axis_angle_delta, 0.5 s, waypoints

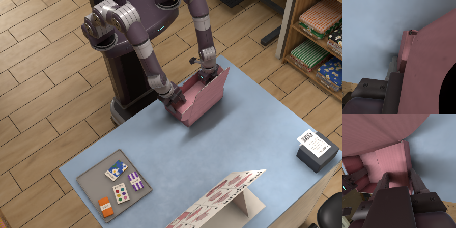R 481 -110 77, 14 31 -94, 7 -95 -30, 59. L 470 95 16, 10 0 -100, 8 -100 0, 13. Base. Camera 1338 -719 1584, -46 31 -83, 63 77 -7

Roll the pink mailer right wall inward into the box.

right position: 0.3 -0.3 -3.3; rotation: -0.97 0.22 0.08 16.6; gripper: 4.9
left position: -0.1 0.0 -0.6; rotation: -0.86 0.43 -0.29 0.4; gripper: 0.7
base: 0.0 0.0 0.0
